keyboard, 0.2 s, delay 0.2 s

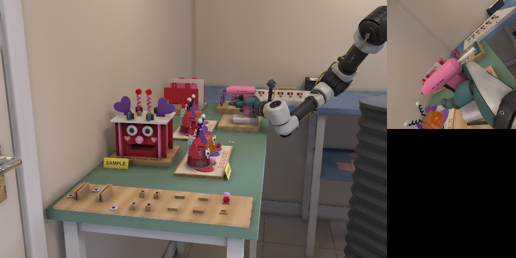R 169 336 1637, -92 7 39, 39 -3 92, 60, tips 16 6 124, 22 80 126, 3 82 127, -13 80 122, -31 86 110. Base. Camera 434, 0 27 96, 100 0 0

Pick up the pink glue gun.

> x15 index -1 -5 0 middle 1 -8 -1 ring 1 -10 -5 little 4 -11 -1
